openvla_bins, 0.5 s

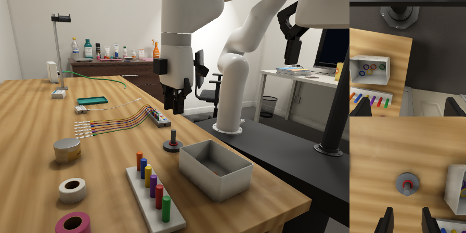R -3 -37 604, -4 94 34, 54 30 -78, 38. L 230 -87 342, -4 94 34, 59 29 -75, 89. Camera 306, 4 -94 -34

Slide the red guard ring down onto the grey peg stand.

done
